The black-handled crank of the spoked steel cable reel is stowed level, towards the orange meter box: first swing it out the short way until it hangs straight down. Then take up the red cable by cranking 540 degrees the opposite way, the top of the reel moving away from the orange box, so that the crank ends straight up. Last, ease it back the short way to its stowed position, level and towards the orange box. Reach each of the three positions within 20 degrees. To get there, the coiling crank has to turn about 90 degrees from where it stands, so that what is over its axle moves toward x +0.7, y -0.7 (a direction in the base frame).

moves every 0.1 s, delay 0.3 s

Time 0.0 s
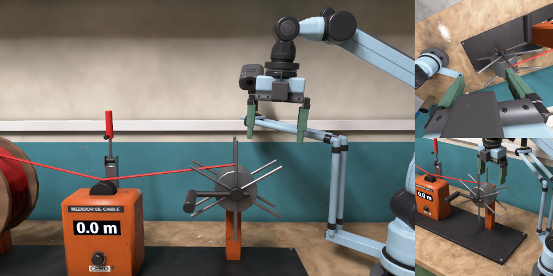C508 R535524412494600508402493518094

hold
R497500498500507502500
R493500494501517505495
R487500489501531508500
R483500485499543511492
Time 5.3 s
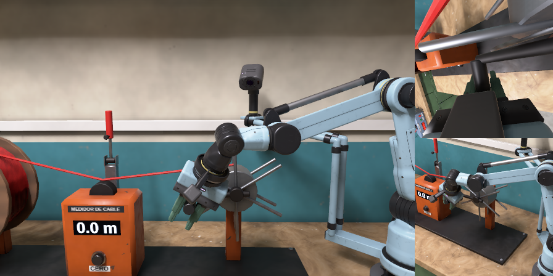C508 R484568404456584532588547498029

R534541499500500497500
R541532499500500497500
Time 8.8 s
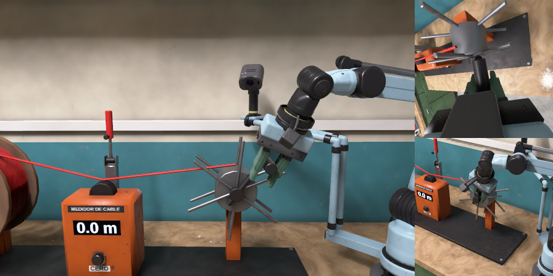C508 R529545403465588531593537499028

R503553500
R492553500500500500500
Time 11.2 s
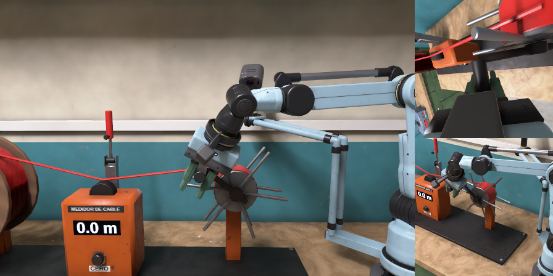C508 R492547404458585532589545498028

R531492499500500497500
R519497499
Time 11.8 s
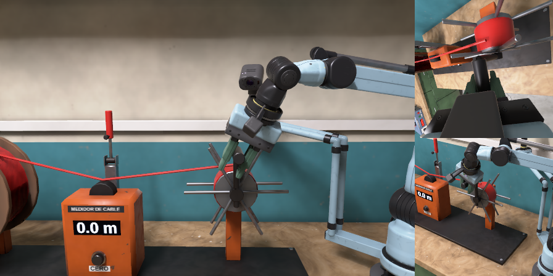C508 R511539404461587532591541498028

R486501500500500501500
R475504500500500502500
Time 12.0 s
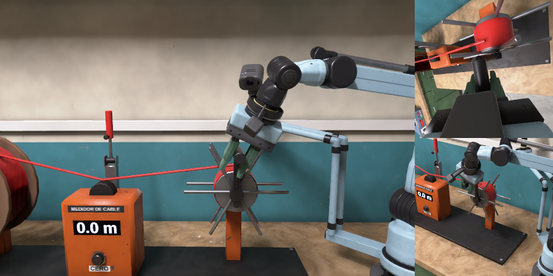C508 R511539404462587532591541498028

R468509501500500503500
R465514501500500503500
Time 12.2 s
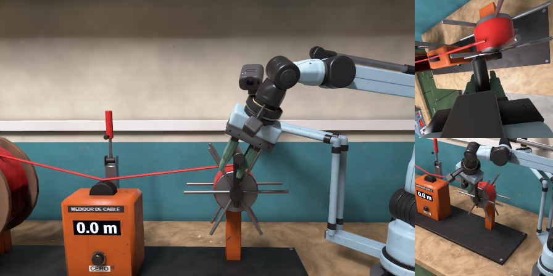C508 R510539404462587532591541498028

R466518501500500503500
R469522501500500503500
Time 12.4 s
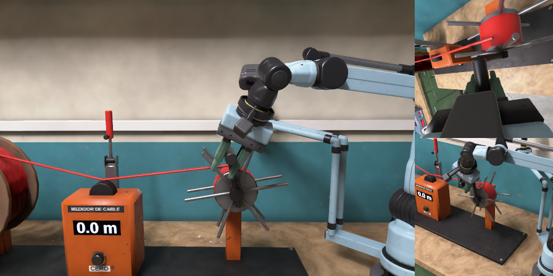C508 R505539404461586532591542498028

R472526501
R476529501500500502500
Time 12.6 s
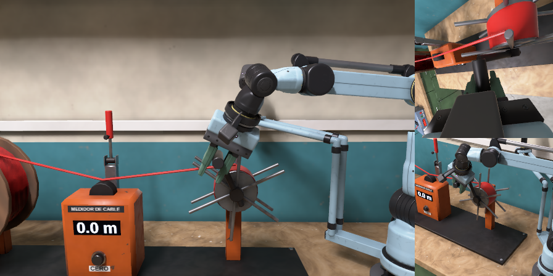C508 R499542404460586532590543498028

R480531501500500502500
R484534501
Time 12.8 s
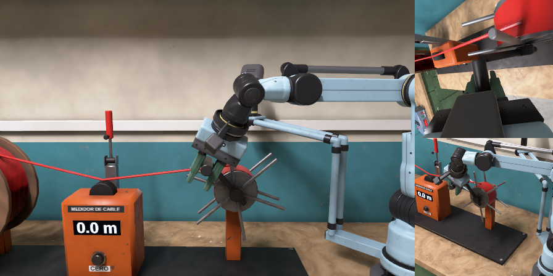C508 R493546404458585532590545498028

R488534500500500502500
R493528500
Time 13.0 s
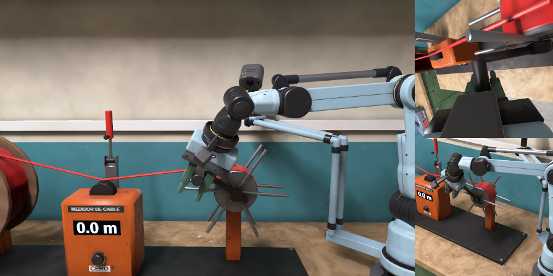C508 R489552404458585532589545498028

R497520500
R499511500
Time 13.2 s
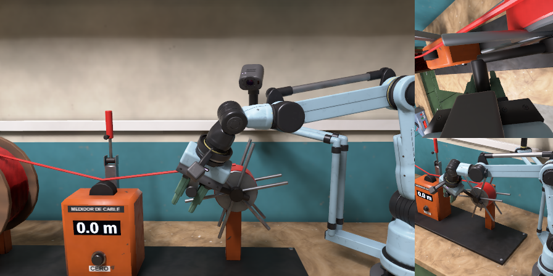C508 R486559404457584532589546499028

R500505500
hold
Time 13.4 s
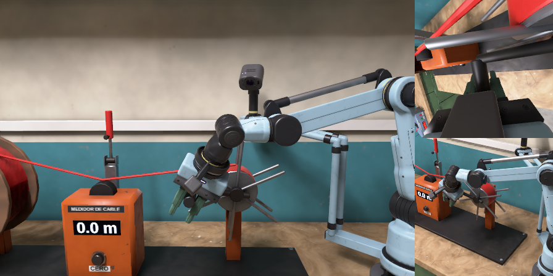C508 R485564404456584532588547499028

hold
hold
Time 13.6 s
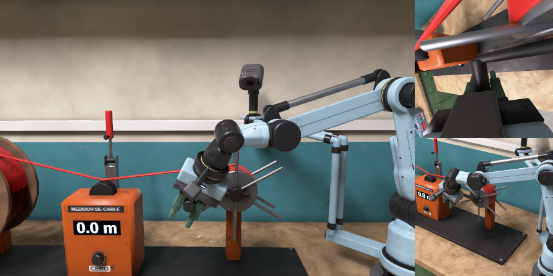C508 R484565404456584532588547498028

R500500500500500500511
hold
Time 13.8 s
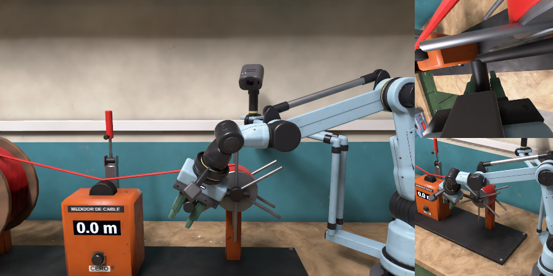C508 R484565404456584532588547498028

hold
hold
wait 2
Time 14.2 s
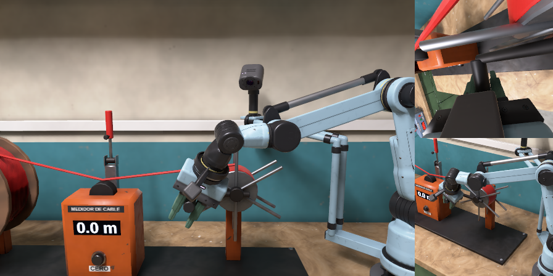C508 R484565404456584532588547498033

R503495498500500500526
R508485494
R515472489500500500540
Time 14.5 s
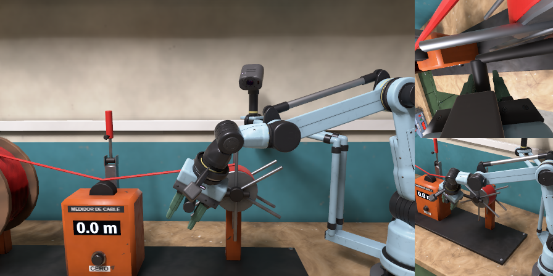C508 R484566404456584532588547498039

R520461485
R524455483
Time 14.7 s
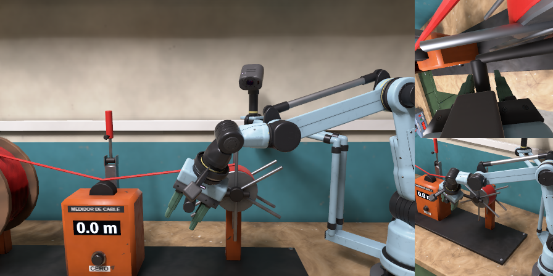C508 R485565404456584532588547498054

R525452482
R523456484
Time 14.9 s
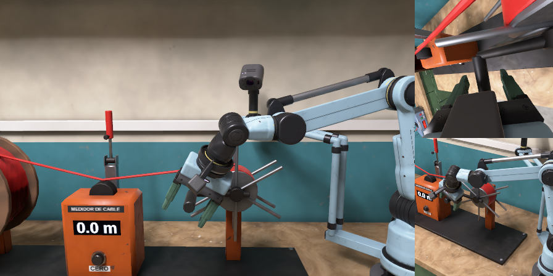C508 R487560402456584532588547498080

R518465487
R512477491
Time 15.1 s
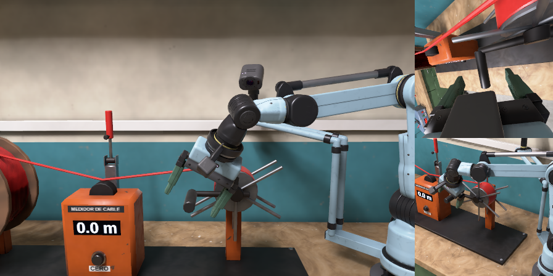C508 R492551399456584532588547498094

R506488495
hold
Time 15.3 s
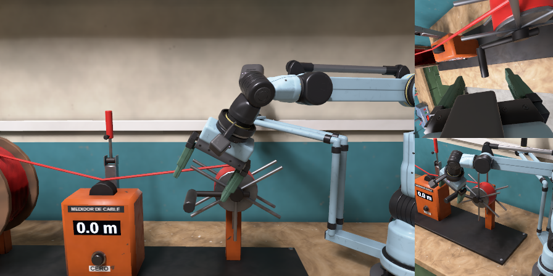C508 R497542396456584532588547499094

hold
hold
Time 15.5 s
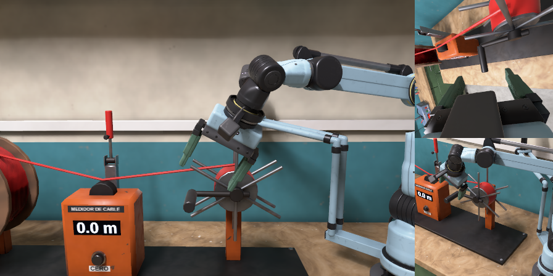C508 R499537394456584532588547498094

hold
hold
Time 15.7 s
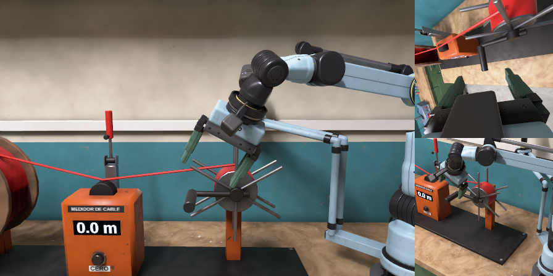C508 R500536393456584532588547498094

hold
hold
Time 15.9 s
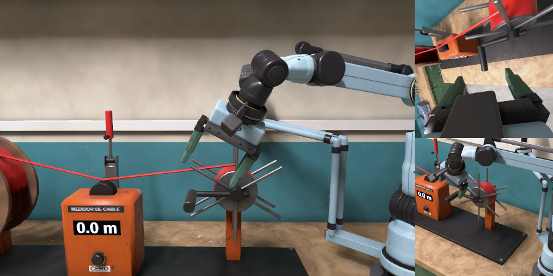C508 R500536393456584532588547498094

hold
hold
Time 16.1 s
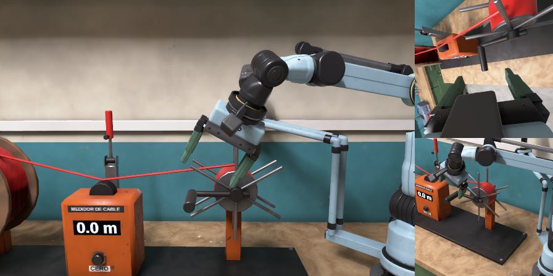C508 R500536393456584532588547498094

hold
hold
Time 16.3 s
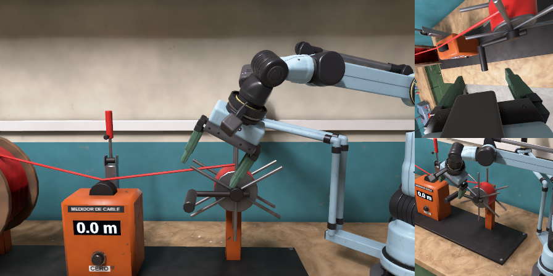C508 R500536393456584532588547498094

done
